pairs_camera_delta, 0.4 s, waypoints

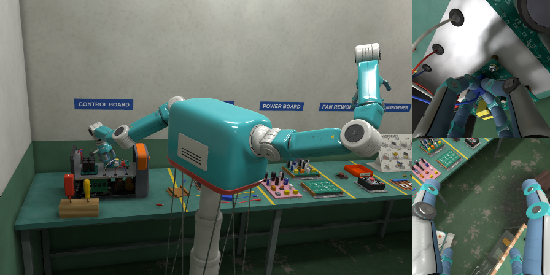R 606 -146 1267, 39 57 72, 30 66 -69, 126, tips 0 -73 123, 72 0 123, 0 72 123, -72 0 123. L -558 146 1987, 24 89 39, -94 31 -12, 8, tips 0 9 121, 10 0 122, 0 -12 122, -9 0 122. Base. Camera 1011, 8 -94 -32

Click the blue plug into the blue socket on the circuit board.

R: position x=-3 y=-2 z=+2 rotation rx=-0.1 ry=+0.0 rz=-0.1 middle middle_x=+0 middle_y=+0 middle_z=+0 ring ring_x=+0 ring_y=+0 ring_z=+0 | L: position x=-2 y=+1 z=+2 rotation rx=+0.1 ry=+0.0 rz=+0.1 grip=-8 thumb thumb_x=+0 thumb_y=-23 thumb_z=-18 index index_x=-34 index_y=+0 index_z=-30 middle middle_x=+0 middle_y=+34 middle_z=-28 ring ring_x=+33 ring_y=+0 ring_z=-30 | base forward=+0 left=+0 turn_left=+0.0
